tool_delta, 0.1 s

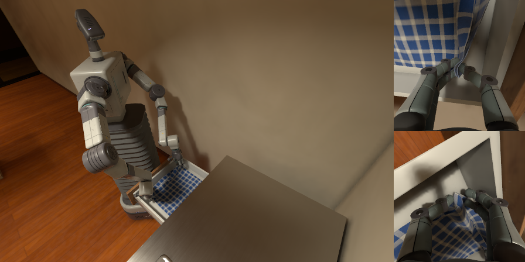R -388 1091 690, -22 87 44, -36 -49 79, 20, tips 0 -19 145, 12 18 146, -12 18 146. L -193 1062 895, 6 99 -11, -74 12 66, 0, tips 0 6 147, 12 -7 148, -12 -6 148. Camera 1747, -4 63 77, 100 6 0

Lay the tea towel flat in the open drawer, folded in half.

R499498505500500500501t500500500i500500500m500500500 L500500500t500486493i500511495m500511495
